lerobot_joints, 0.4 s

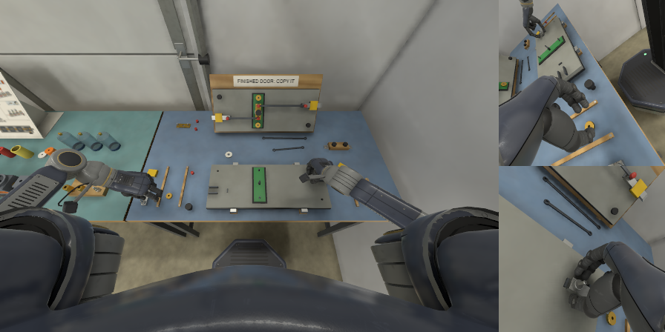R joints 86 58 -123 111 15 -51 55, 417 -261 52, 2 -3 -100, 100 0 2, 29, tips 15 23 124, 24 68 125, 7 68 125, -10 41 60, -22 40 54. L joints 97 73 -107 93 110 -78 -99, 302 360 108, 0 0 -100, 0 100 0, 32, tips 15 -24 124, 24 -70 125, 6 -70 125, -10 -40 66, -22 -39 60. Torso joints 698. Base. Head 0 60. Camera 99 1 692, 50 0 -87, 0 -100 0
{"right_j1.pos": 85.6, "right_j2.pos": 58.0, "right_j3.pos": -122.9, "right_j4.pos": 110.6, "right_j5.pos": 14.6, "right_j6.pos": -50.7, "right_j7.pos": 55.2, "right_grip.pos": 31, "right_thumb_x.pos": 14.5, "right_thumb_y.pos": 23.4, "right_thumb_z.pos": 124.2, "right_index_x.pos": 23.8, "right_index_y.pos": 67.6, "right_index_z.pos": 125.2, "right_middle_x.pos": 6.8, "right_middle_y.pos": 68.0, "right_middle_z.pos": 125.3, "right_ring_x.pos": -9.8, "right_ring_y.pos": 40.6, "right_ring_z.pos": 59.8, "right_little_x.pos": -21.5, "right_little_y.pos": 39.6, "right_little_z.pos": 54.4, "left_j1.pos": 97.1, "left_j2.pos": 73.3, "left_j3.pos": -106.6, "left_j4.pos": 92.7, "left_j5.pos": 110.0, "left_j6.pos": -77.8, "left_j7.pos": -98.8, "left_grip.pos": 33, "left_thumb_x.pos": 14.9, "left_thumb_y.pos": -23.6, "left_thumb_z.pos": 124.0, "left_index_x.pos": 23.9, "left_index_y.pos": -70.4, "left_index_z.pos": 125.1, "left_middle_x.pos": 6.3, "left_middle_y.pos": -70.1, "left_middle_z.pos": 125.1, "left_ring_x.pos": -10.0, "left_ring_y.pos": -39.9, "left_ring_z.pos": 66.3, "left_little_x.pos": -21.7, "left_little_y.pos": -39.0, "left_little_z.pos": 59.8, "t1.pos": 697.7, "forward.pos": 0.0, "left.pos": 0.0, "turn_left.pos": 0.0, "pan.pos": 0.0, "tilt.pos": 60.1}

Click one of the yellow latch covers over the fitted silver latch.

{"right_j1.pos": 85.7, "right_j2.pos": 58.3, "right_j3.pos": -122.7, "right_j4.pos": 110.8, "right_j5.pos": 14.9, "right_j6.pos": -50.7, "right_j7.pos": 55.1, "right_grip.pos": 29, "right_thumb_x.pos": 14.5, "right_thumb_y.pos": 25.4, "right_thumb_z.pos": 124.3, "right_index_x.pos": 23.8, "right_index_y.pos": 68.1, "right_index_z.pos": 125.2, "right_middle_x.pos": 7.4, "right_middle_y.pos": 68.3, "right_middle_z.pos": 125.2, "right_ring_x.pos": -9.8, "right_ring_y.pos": 40.5, "right_ring_z.pos": 63.8, "right_little_x.pos": -20.7, "right_little_y.pos": 38.5, "right_little_z.pos": 58.4, "left_j1.pos": 97.1, "left_j2.pos": 73.3, "left_j3.pos": -106.6, "left_j4.pos": 92.7, "left_j5.pos": 110.0, "left_j6.pos": -77.8, "left_j7.pos": -98.8, "left_grip.pos": 33, "left_thumb_x.pos": 15.1, "left_thumb_y.pos": -23.3, "left_thumb_z.pos": 123.9, "left_index_x.pos": 23.8, "left_index_y.pos": -70.5, "left_index_z.pos": 125.0, "left_middle_x.pos": 6.3, "left_middle_y.pos": -69.9, "left_middle_z.pos": 125.0, "left_ring_x.pos": -10.1, "left_ring_y.pos": -39.9, "left_ring_z.pos": 66.4, "left_little_x.pos": -21.5, "left_little_y.pos": -39.0, "left_little_z.pos": 59.9, "t1.pos": 697.7, "forward.pos": 0.2, "left.pos": 0.1, "turn_left.pos": 0.0, "pan.pos": 0.1, "tilt.pos": 60.0}
